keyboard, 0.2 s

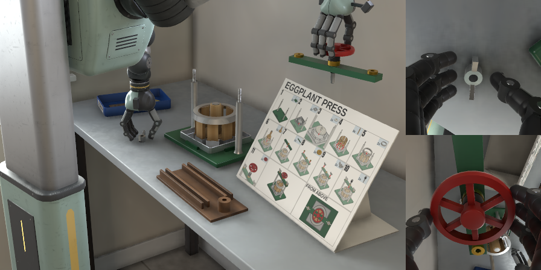R 340 417 1553, 0 100 0, -71 0 -71, 93, tips 0 -57 145, 23 48 146, 0 54 146, -23 50 147. L -191 754 1778, 0 100 0, 98 0 -21, 38, tips 0 29 145, 23 -28 146, 0 -27 147, -23 -27 147. Base. Camera 780, 0 39 92, 100 0 0

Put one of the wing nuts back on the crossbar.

R> x15 L> f5 x17 thumb 0 -7 0 index 0 7 0 middle 0 7 0 ring 0 7 0
